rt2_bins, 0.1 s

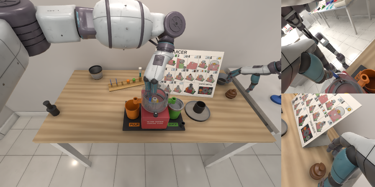R 760 -627 106, 0 2 -100, 77 64 1, 95, tips 21 0 153, 34 115 155, 9 116 155. L 547 -45 267, -8 1 -100, 95 -32 -8, 0, tips 22 -48 153, 25 -67 155, 8 -56 79. Base. Head 0 48. Camera 202 0 643, 67 0 -74, 0 -100 0

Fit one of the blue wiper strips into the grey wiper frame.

0 128 128 128 128 128 128 51 128 128 128 128 128 128 128 128 128 128 128 124 128 128 128 255 128 128 128 128 128 128 128 128 128 128 128 128 128 128
